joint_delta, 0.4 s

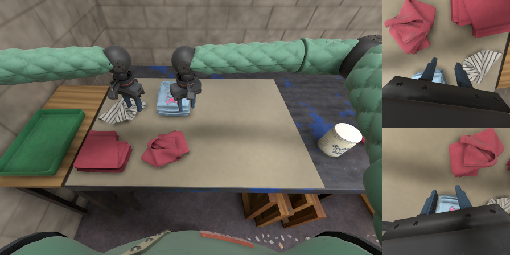R joints 86 29 -95 115 83 -85 62, 639 21 1022, 1 0 -100, -42 91 0, 43. L joints 90 57 -100 123 84 -81 41, 641 239 1022, 0 0 -100, 43 90 0, 44. Torso joints 769. Base. Head 0 52. Camera 140 3 1521, 61 0 -79, 0 -100 0

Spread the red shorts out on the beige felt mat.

R494508498582490490709504 L495550498586485493672503 T499 B500500500
